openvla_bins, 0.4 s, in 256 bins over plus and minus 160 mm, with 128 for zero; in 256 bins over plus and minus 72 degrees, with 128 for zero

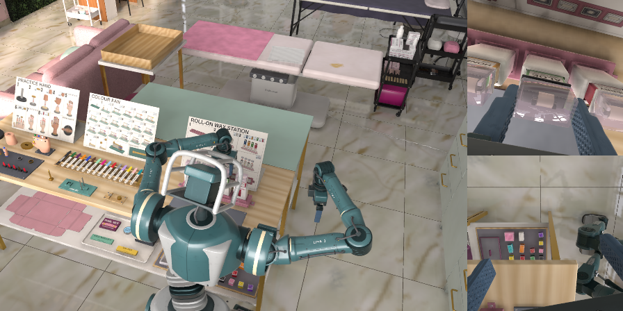R 336 216 1692, -2 78 63, -9 62 -78, 110. L -43 73 1968, 0 74 67, 95 21 -24, 54. Base. Camera 1466, 4 -77 -63

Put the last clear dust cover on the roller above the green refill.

128 128 128 128 128 128 255 128 130 131 125 126 130 103 128 128 128
